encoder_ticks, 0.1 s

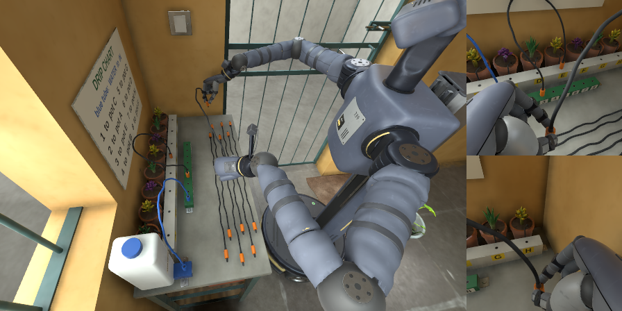R joints 83 57 -88 95 64 -45 77, 651 -244 173, 14 49 -86, 95 -32 -3, 1, tips 15 36 124, 16 59 126, 7 45 62, -10 43 56, -22 41 51. L joints 86 61 -97 127 47 -48 111, 503 119 173, 6 -64 -77, -97 -22 11, 1, tips 16 -36 124, 18 -59 126, 7 -45 63, -10 -43 56, -22 -42 51. Torso joints 661. Base. Camera 445 585 751, 5 -66 -75, -99 -14 6
2993,2698,1043,3127,2779,1534,2919,1,15,36,124,16,59,126,7,45,62,-10,43,56,-22,41,51,3028,2743,944,3492,2584,1508,3309,1,16,-36,124,18,-59,126,7,-45,63,-10,-43,56,-22,-42,51,661,0,0,2048

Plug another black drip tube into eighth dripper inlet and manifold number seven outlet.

2992,2647,1061,3066,2779,1513,2988,1,17,49,120,18,44,121,7,45,63,-11,43,56,-21,41,52,3004,2681,967,3420,2587,1575,3317,0,19,-63,112,21,-32,113,7,-45,63,-11,-44,55,-21,-41,51,661,0,0,2048
